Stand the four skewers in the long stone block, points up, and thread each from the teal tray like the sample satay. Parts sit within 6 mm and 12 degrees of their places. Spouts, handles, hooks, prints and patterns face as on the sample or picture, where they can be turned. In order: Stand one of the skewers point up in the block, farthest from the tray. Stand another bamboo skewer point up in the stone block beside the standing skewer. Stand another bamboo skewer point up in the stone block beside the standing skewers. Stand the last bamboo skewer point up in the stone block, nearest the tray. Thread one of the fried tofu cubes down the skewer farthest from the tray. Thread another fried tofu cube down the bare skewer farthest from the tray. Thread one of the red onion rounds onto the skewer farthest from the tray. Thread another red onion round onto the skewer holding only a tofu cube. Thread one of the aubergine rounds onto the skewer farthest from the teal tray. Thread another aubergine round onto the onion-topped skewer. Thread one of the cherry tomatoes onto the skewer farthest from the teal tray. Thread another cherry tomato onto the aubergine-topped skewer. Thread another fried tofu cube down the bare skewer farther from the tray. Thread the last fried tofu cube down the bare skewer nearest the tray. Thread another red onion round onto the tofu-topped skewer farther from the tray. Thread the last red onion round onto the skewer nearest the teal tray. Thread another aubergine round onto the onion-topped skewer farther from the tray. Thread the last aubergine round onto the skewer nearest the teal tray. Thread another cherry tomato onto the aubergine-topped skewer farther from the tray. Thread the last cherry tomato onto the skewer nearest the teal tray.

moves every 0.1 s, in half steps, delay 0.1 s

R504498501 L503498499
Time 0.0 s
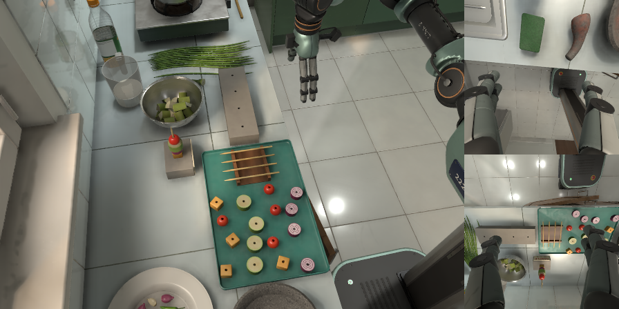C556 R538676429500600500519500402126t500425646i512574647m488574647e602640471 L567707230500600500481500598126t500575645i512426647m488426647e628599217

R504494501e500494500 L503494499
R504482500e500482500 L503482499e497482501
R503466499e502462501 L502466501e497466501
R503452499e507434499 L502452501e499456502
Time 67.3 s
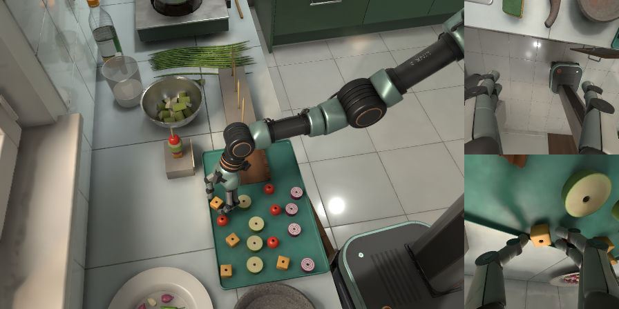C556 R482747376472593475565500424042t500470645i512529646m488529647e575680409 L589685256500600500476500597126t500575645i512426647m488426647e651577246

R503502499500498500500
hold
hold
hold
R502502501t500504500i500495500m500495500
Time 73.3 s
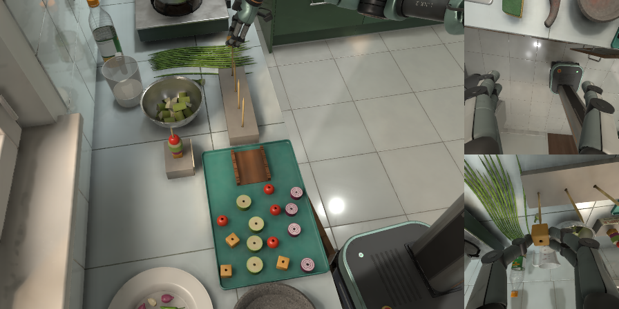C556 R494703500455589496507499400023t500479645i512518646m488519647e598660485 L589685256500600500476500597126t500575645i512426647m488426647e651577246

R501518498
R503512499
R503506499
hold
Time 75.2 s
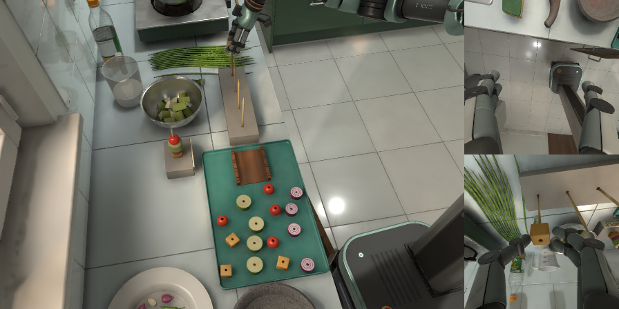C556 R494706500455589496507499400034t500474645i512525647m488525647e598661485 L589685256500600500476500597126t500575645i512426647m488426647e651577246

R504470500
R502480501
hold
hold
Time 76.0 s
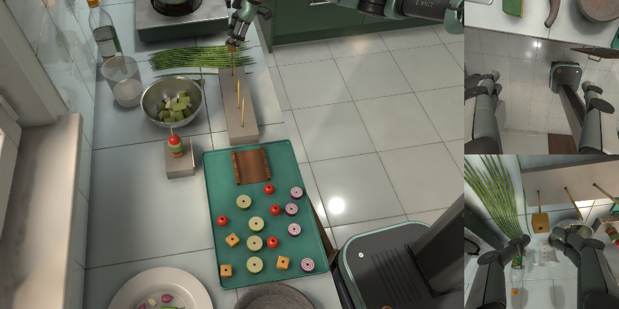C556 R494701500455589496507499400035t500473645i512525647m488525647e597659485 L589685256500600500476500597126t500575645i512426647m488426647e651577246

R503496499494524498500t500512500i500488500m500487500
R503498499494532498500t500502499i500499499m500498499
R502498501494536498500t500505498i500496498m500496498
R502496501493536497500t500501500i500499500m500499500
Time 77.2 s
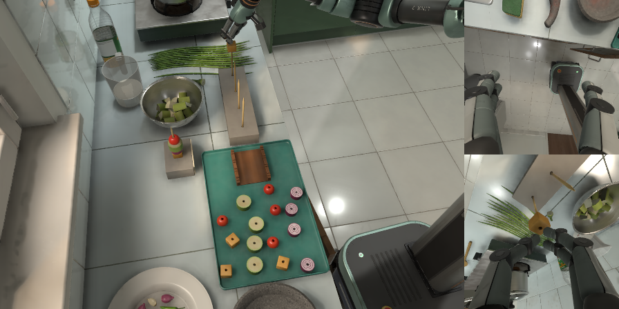C556 R494701501464592513438486423004t500489645i512511646m488509646e592663480 L589685256500600500476500597126t500575645i512426647m488426647e651577246

R503498499494528500500
R503500499496520500500
R502510501i500499500
R504522501
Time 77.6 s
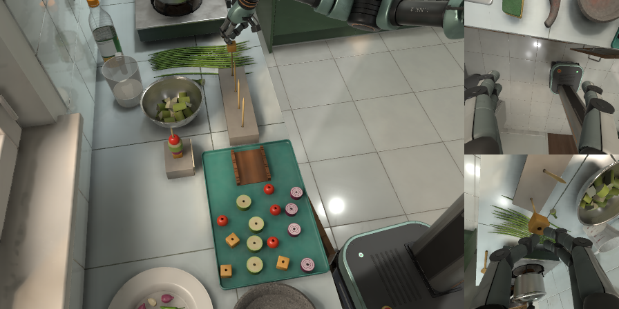C556 R493701501466593516425484437005t500488646i512511647m488510647e590663478 L589685256500600500476500597126t500575645i512426647m488426647e651577246

R503536503
R503548503
R503560503
R503566503
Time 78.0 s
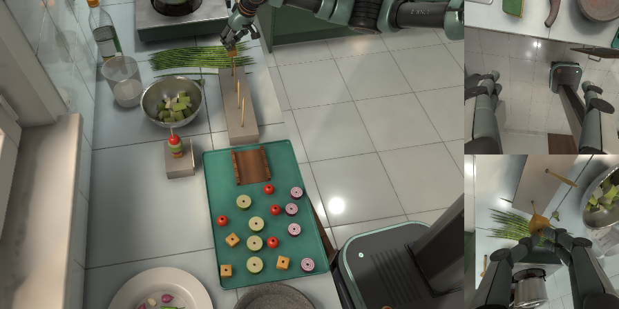C556 R494711502466593516424483437004t500489645i512510647m488510647e591667476 L589685256500600500476500597126t500575645i512426647m488426647e651577246

R502568501
R503568499
R504566500
R504564500
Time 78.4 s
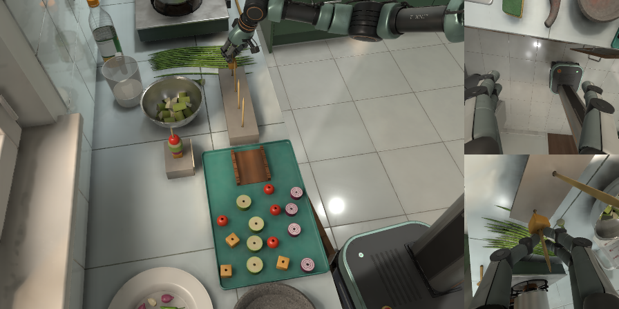C556 R494725502466593516424483437004t500489645i512510647m488510647e590671473 L589685256500600500476500597126t500575645i512426647m488426647e651577246

R504554501
R502538501
R502520501t500499500
R503506499
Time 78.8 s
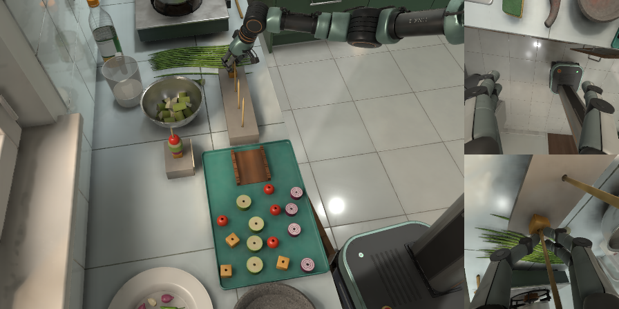C556 R493733502466593516425483437004t500489645i512510647m488510647e590673471 L589685256500600500476500597126t500575645i512426647m488426647e651577246

R504500500
R503496499
R502494501
hold
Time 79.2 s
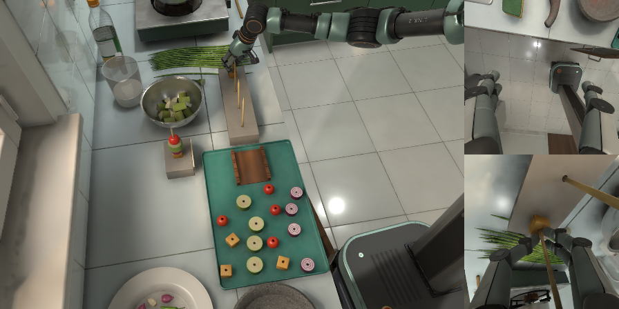C556 R494733502466593516424484437004t500488645i512510647m488510647e590673471 L589685256500600500476500597126t500575645i512426647m488426647e651577246

hold
hold
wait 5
R506496496500492500500t500493500i500508500m500508500
R510494496500482500500t500484500i500516500m500516500
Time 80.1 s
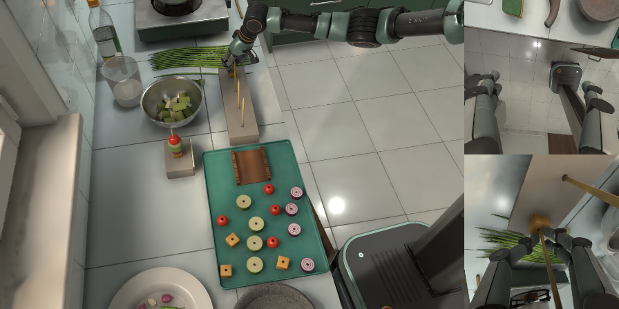C556 R494732502466593516425484436005t500488645i512510647m488510647e590673471 L589685256500600500476500597126t500575645i512426647m488426647e651577246

R513492494500472500500t500483500i500517500m500517500
R516492493500466500500
R518490492499464502500
R521490496499466502500
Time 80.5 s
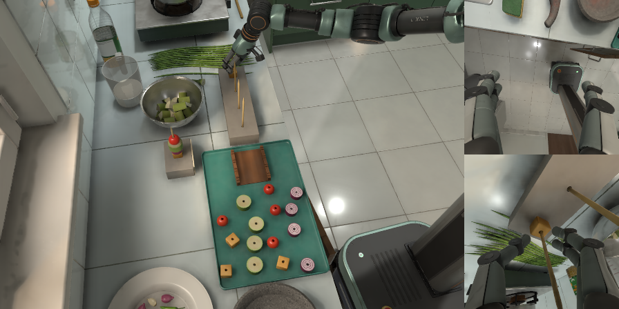C556 R496731501464593508441484421038t500471645i512527647m488527647e595672476 L589685256500600500476500597126t500575645i512426647m488426647e651577246

R529490497500474500500
R538488498500482500500
R553486496500490500500
R565484487500494500500
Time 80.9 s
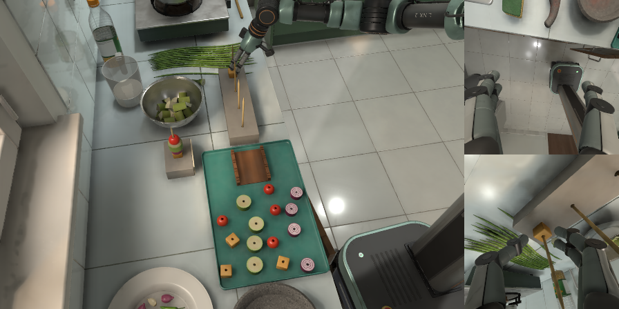C556 R501730500462593502455484412041t500470645i512528647m488528647e601670482 L589685256500600500476500597126t500575645i512426647m488426647e651577246

R554488457500490500500
R532494427500486500500
R514500406503482499500
R503502396503480499500
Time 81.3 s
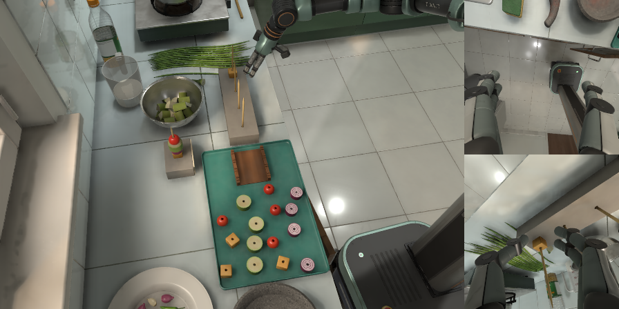C556 R512728489462593500463485408041t500470645i512528647m488528647e613662491 L590685256500600500476500597126t500575645i512426647m488426647e651577246

R501502390503478499500
R504500394502478501500
R505500392504478501500
R503502391504480501500
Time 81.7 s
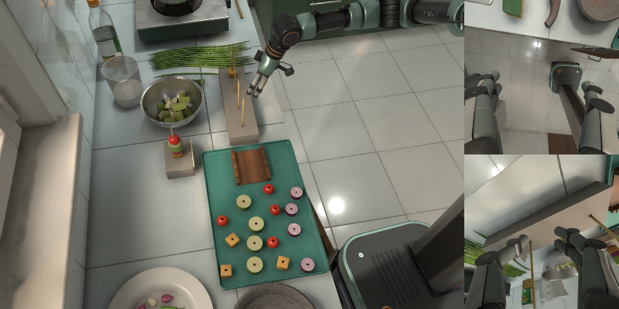C556 R512729468463593496477487404041t500470645i512528647m488528647e612671486 L589685256500600500476500597126t500575645i512426647m488426647e651577246

R500502392502480501500
R499502390503478499500
R496502393504478500500
R494502392504480501500
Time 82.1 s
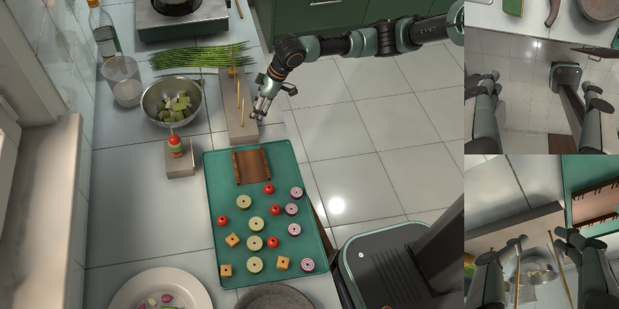C556 R512729445463593493492489401041t500470645i512528647m488528647e609686471 L589685256500600500476500597126t500575645i512426647m488426647e651577246

R493502394504480501500
R490502395502480501500
R488502396502480501500
R483502396504480501500
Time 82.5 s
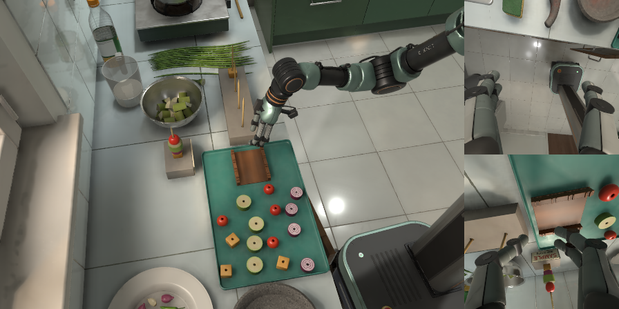C556 R510730421464593490508492401041t500470645i512528647m488528647e605698447 L589685256500600500476500597126t500575645i512426647m488426647e651577246

R481504397504480501500
R479502397504480501500
R478502394502480501500
R476502398502480501500
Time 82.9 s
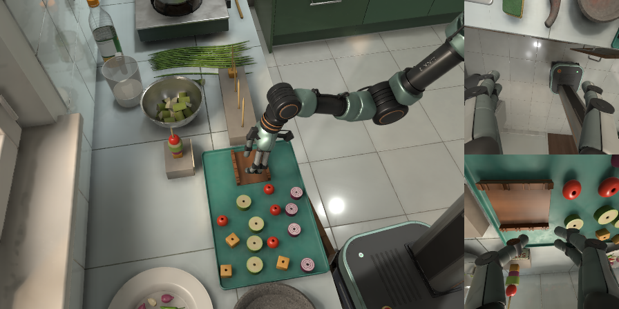C556 R505731397465593487523495403041t500470645i512528647m488528647e600700423 L589685256500600500476500597126t500575645i512426647m488426647e651577246

R476502400503480503500
R475502397503480503500
R476502398501482503500
R477502396501480503500
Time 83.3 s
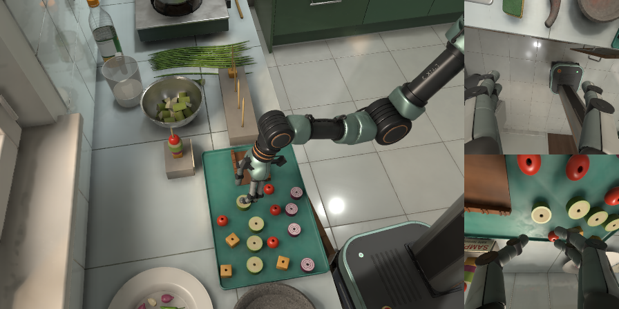C556 R500732375467593484538497407041t500470645i512528647m488528647e594695405 L589685256500600500476500597126t500575645i512426647m488426647e651577246

R477508402504482501500
R477514407502482501500
R485524436501486503500
R493532465
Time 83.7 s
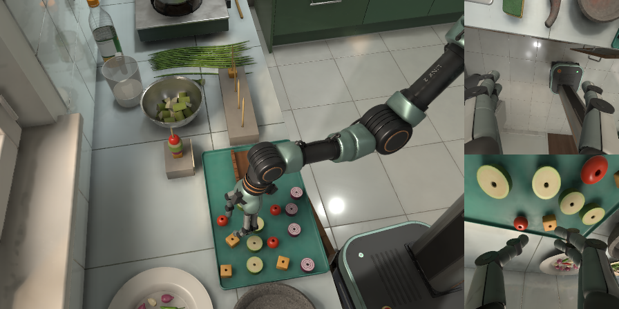C556 R494735350469593481552500414041t500470645i512528647m488528647e586683391 L589685255500600500476500597126t500575645i512426647m488426647e651577246

R498524488499498502500
R502506501
hold
hold
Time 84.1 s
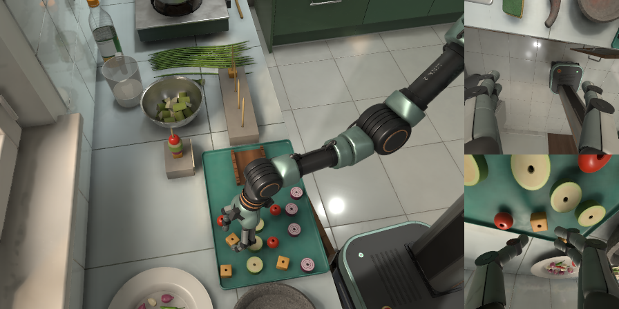C556 R493739347468593480553500415041t500470645i512528647m488528647e585682390 L589685256500600500476500597126t500575645i512426647m488426647e651577246

hold
hold
R500498504
R500498506
hold
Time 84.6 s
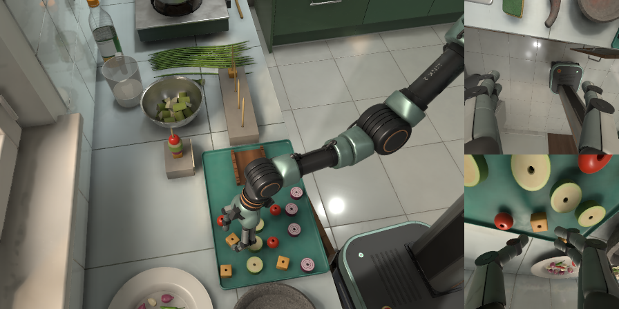C556 R493740347468593480553500415041t500470645i512528647m488528647e585683390 L589685255500600500476500597126t500575645i512426647m488426647e651577246

hold
R501498503
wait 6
R501514503
R501532503
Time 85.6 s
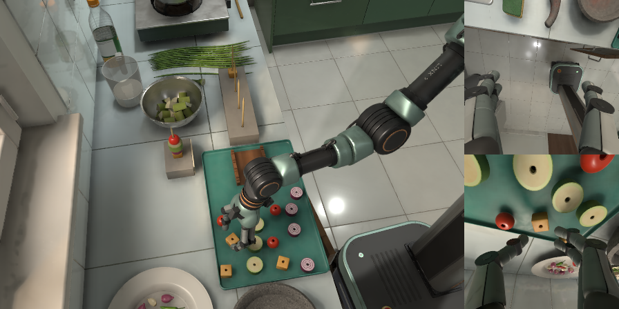C556 R493740347468593480553500415041t500470645i512528647m488528647e585682390 L589685255500600500476500597126t500575645i512426647m488426647e651577246

R505536504
R507530505498500499500
R507520505
hold
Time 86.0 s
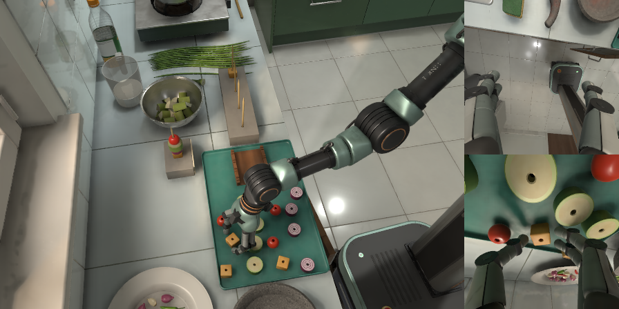C556 R493748348468593480553500415041t500470645i512528647m488528647e584682391 L589685255500600500476500597126t500575645i512426647m488426647e651577246

R504498501
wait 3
R501498503t500505500i500495500m500494500
hold
Rt500505500i500495500
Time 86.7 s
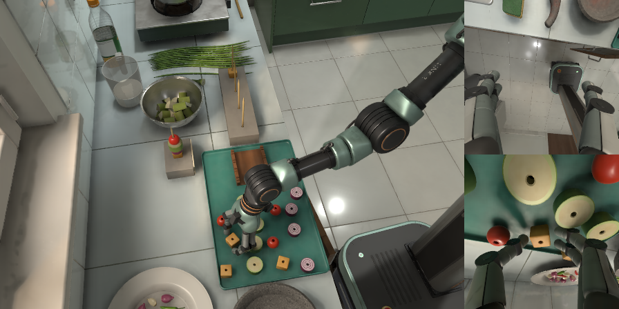C556 R493748348469593480553500415039t500471645i512527647m488527647e584682391 L589685255500600500476500597126t500575645i512426647m488426647e651577246

R501498503t500505500i500495500m500494500
Rt500505500i500495500m500494500
R501494503t500502500i500495500m500498500
R502474505t500499500i500495500m500500499
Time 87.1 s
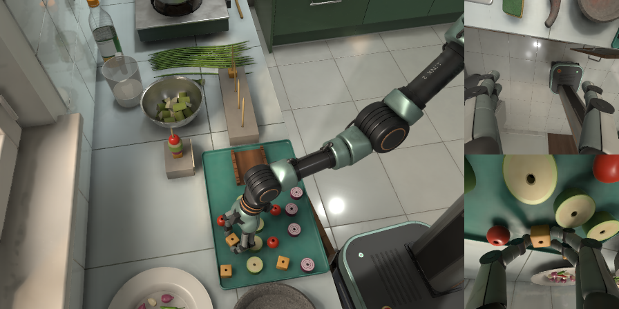C556 R493748348468593480553500415028t500477646i512521647m488521647e584682391 L589685255500600500476500597126t500575645i512426647m488426647e651577246

R503452510t500502500i500499500m500497499
R501440530500504500500t500506498i500498499m500494498
R499438556500506500500t500508498
R498448581500510500500i500497499
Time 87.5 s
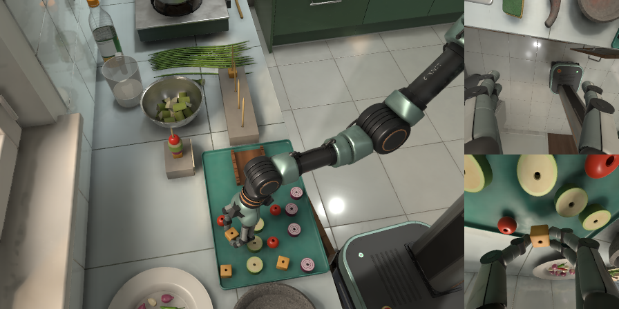C556 R493738352468593480552500414026t500477646i512519647m488520647e587686394 L589685255500600500476500597126t500575645i512426647m488426647e651577246

R495458597500512500500t500505499
R494462605500512500500i500496499
R494462601500512500500
R493460603500514500500
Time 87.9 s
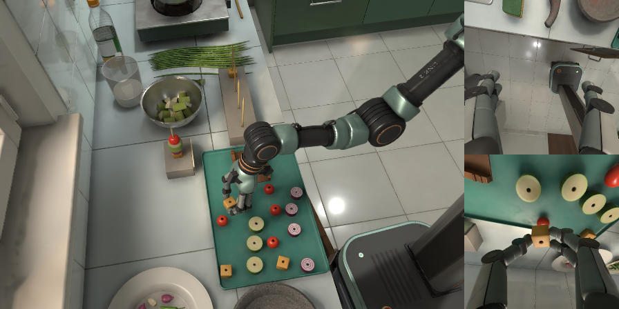C556 R492729373466593483544500410024t500479645i512519647m488520647e587690406 L589685256500600500476500597126t500575645i512426647m488426647e651577246

R496462602500514500500
R496464602500512500500
R495460604500512500500
R496462602500514500500
